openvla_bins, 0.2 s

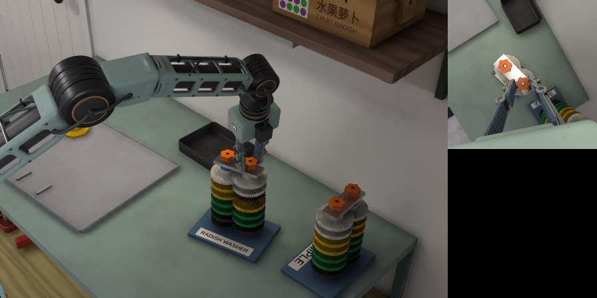R 59 23 1446, -2 58 81, 86 -40 31, 34. Base. Camera 1116, 0 -80 -59

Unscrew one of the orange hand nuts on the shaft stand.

128 128 128 129 94 96 57 128 128 128
